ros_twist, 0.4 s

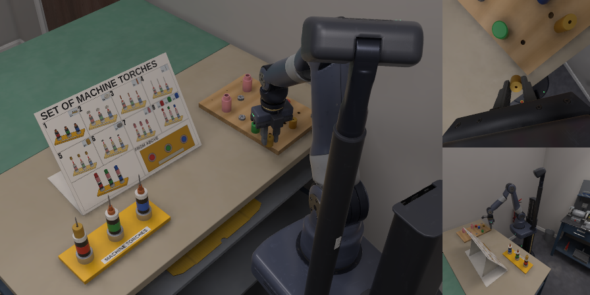R 431 -88 68, 1 -1 -100, -21 -98 0, 24. Base. Camera -514 693 1147, 62 -40 -67, -54 -84 0

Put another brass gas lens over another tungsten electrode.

twist: {linear: {x: -0.059, y: 0.218, z: 0.077}, angular: {x: 0.00, y: 0.00, z: 0.95}}
gripper: {position: 0.000}
cmd_vel: {linear: {x: 0.000, y: 0.000}, angular: {z: 0.000}}
